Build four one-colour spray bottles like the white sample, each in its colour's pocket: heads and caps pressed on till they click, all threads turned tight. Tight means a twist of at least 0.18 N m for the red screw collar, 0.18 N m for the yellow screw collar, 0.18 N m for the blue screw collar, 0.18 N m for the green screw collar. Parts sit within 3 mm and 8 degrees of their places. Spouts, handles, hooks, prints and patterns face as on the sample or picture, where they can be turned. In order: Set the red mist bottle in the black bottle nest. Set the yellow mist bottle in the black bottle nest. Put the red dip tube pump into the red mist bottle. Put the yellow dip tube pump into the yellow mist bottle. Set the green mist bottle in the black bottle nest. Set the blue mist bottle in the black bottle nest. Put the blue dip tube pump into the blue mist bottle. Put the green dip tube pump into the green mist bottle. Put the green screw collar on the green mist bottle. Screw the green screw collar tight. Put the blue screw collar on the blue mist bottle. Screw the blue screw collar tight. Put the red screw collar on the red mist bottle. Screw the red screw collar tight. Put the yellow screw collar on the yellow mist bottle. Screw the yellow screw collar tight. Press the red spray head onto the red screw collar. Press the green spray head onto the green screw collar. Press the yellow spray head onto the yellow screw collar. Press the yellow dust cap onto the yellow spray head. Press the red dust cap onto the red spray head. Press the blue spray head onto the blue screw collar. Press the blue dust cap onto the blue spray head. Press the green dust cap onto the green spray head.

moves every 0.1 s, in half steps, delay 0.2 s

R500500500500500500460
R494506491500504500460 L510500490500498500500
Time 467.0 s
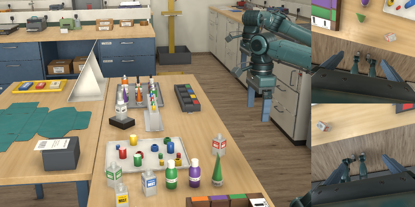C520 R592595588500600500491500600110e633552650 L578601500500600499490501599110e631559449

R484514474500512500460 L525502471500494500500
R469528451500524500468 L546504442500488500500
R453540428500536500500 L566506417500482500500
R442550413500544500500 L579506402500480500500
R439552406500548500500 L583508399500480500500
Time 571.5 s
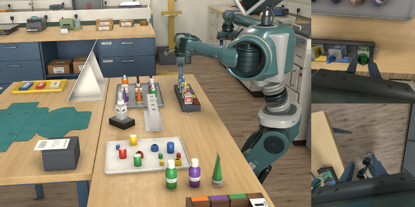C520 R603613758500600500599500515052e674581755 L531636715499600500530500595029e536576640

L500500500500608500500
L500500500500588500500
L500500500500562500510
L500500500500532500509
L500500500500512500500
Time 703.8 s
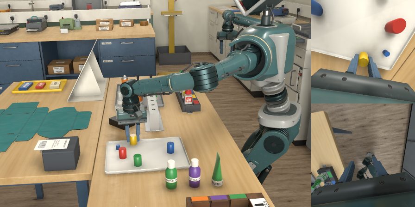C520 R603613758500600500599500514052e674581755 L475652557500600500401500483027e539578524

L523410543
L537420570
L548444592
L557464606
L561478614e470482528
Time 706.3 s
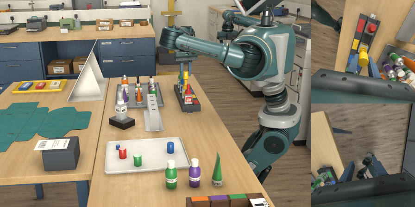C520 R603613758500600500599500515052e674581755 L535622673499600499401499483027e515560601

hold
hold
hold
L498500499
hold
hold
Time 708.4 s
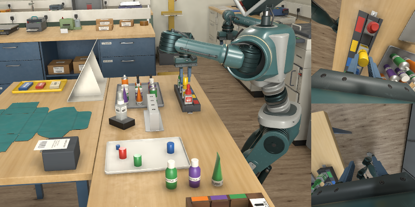C520 R603613758500600500599500514052e674581755 L534629673499600500401499483027e515564602

hold
hold
L500502500
L500498500
L500502500
L500508500
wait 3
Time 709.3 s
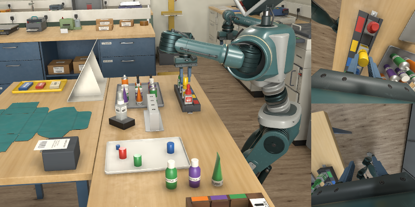C520 R603613757500600500599500515052e674581755 L534629673499600500401499483027e515564602

L500500500
L500492500
hold
L500494500
hold
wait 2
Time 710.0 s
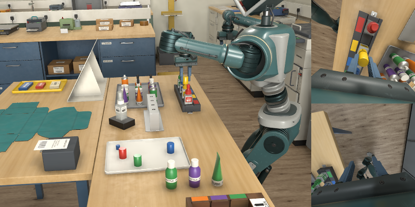C520 R603613758500600500599500514052e674581755 L534628673499600500401499483027e515563602

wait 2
L502502501
L502504501
L502506501
L502508501
L500510500
L500508500
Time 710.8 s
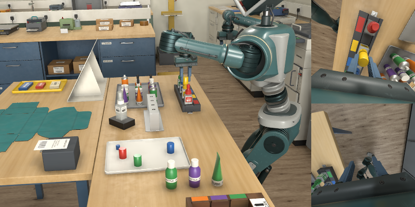C520 R603613758500600500599500515052e674581755 L535629673499600500401499483027e515564602

L500506500
L500502500
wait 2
L500506500
L500510500
L500516500
L500522500
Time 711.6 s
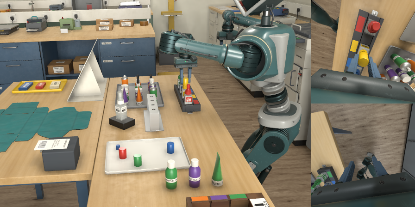C520 R603613758500600500599500515052e674581755 L535630673499600500401499483027e515564602

L501528498
L501532498
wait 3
L498524499
L498518499
L498510499
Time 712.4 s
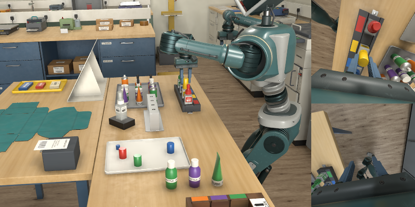C520 R603613757500600500599500515052e674581755 L535630673499600500401499483027e515565603

L500504500500502500514
L500502500
hold
hold
L500496500
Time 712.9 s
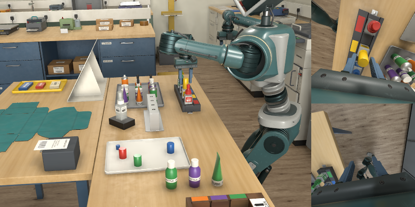C520 R603613758500600500599500515052e674581755 L535631673499600500401499484041e514565602

L498476499
L498452496500498500500e505468493
L489436478500496500500
L477438452500492500500
L460466421500488500500
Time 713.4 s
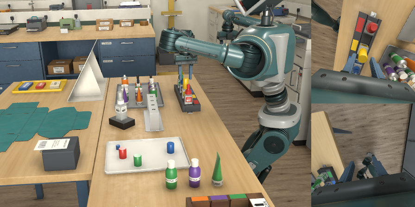C520 R603613758500600500599500514052e674581755 L534624673499600500401499483041e515562602

L449500398500484500500
L443518386500480500500
L443520386500480500500
L444520385497480500500
L442520384497482500500e526520384
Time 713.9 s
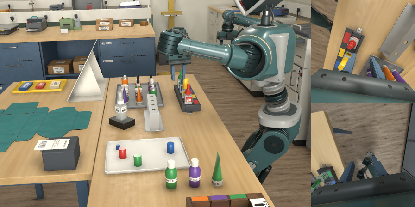C520 R603613758500600500599500515052e674581755 L523620649499600501405499470041e513560578

L441518385500482500500e536518386
L443518386500480500500
L443518386498480499500
L443518386497482500500
L441520385499482502500
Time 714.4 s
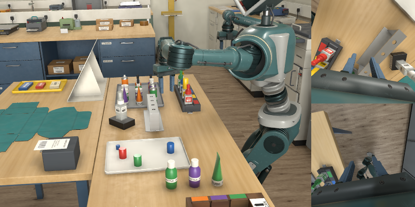C520 R603613757500600500599500514052e674581755 L509625618500600500411500454041e521566547

L444520385499480502500
L442518384500480500500
L441518385500480500500
L443518386500482500500
L443518386497482500500
